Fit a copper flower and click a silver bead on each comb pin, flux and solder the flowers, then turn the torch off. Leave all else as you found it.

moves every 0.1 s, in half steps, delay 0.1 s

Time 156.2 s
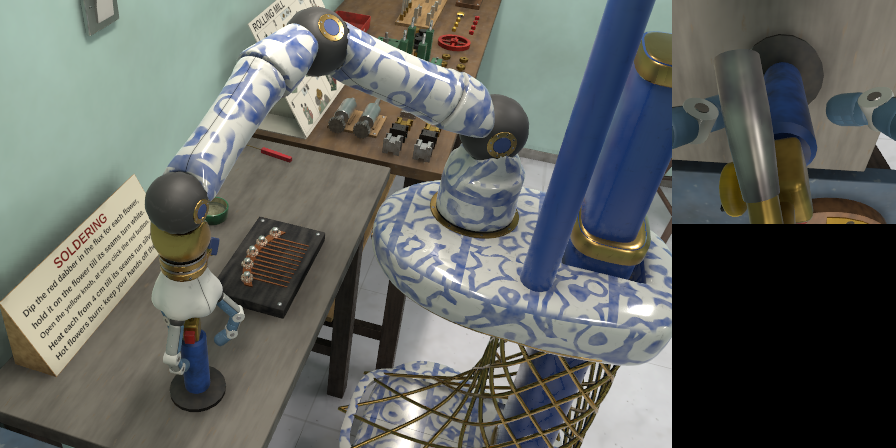C537 R457683410500600500574500433056t500464638i531518638m469518637e497596477

Ri496498495m504498495
Rt500501498i496498497m504497497
Rt500502498i496498499m504498499
Rt500503497i496498499m504497499
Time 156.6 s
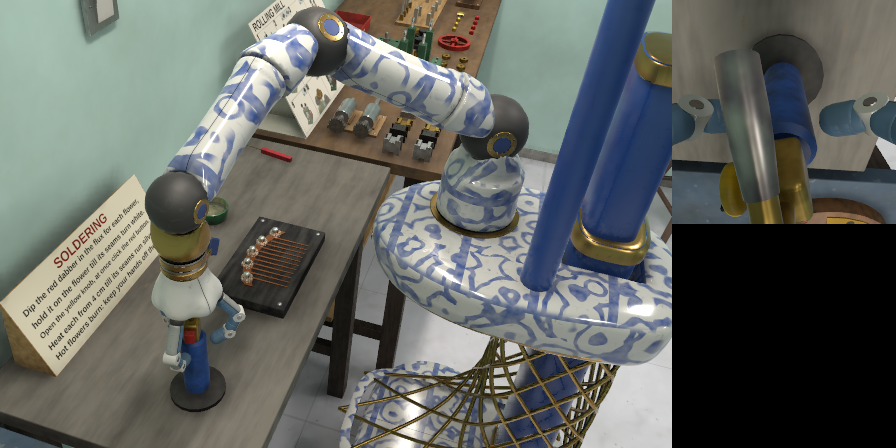C537 R457683410500600500574500433047t500466635i526515633m474515633e496596477

Rt500504498i495497500m504497500
Rt500504499i495497500m504497500
Rt500503500i496497500m504498500
Rt500502500i500500499m505498500
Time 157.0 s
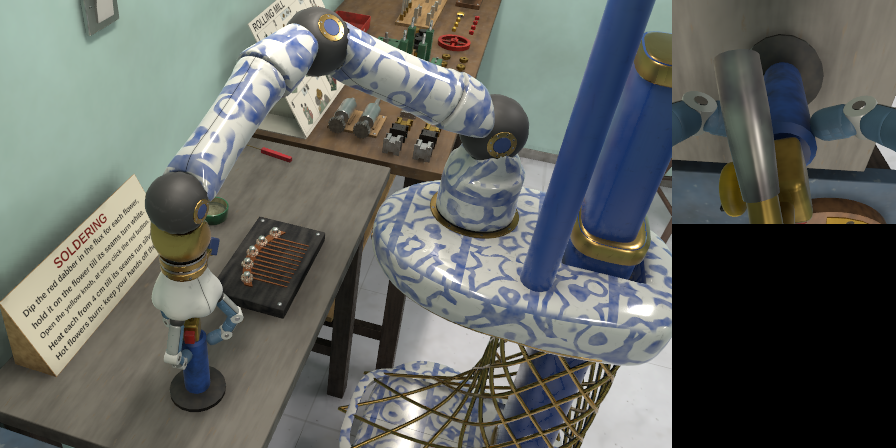C537 R457683410500600500574500433037t500471633i522513633m479512633e497596477

R500500500t500505500i501500499m501500500
Rt500506500
Rt500501499i499499499m501499499
Rt500504497i491495496m509495495
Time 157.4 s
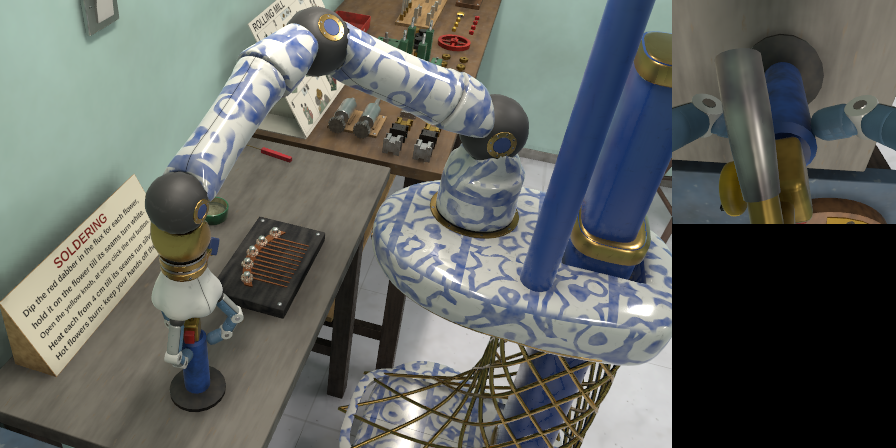C537 R457683410500600500574500433036t500474633i523513633m479512633e496596477

Rt500509494i485492491m515491490
Rt500511494i484491490m516491489
Rt500509496i488493493m512493493
hold
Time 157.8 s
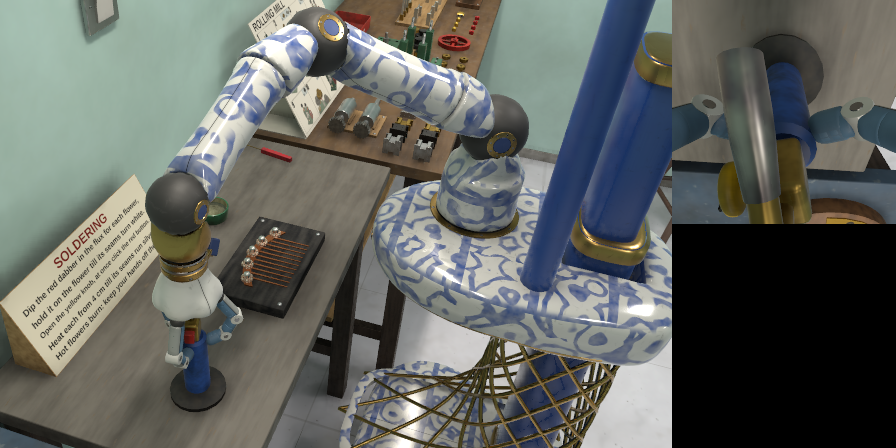C537 R457683410500600500574500433032t500474632i521512632m481511632e496596477

hold
R500486500500502500500
R500474500500506500500
R500476500500520500500t500509495i487493493m513492492e504492502
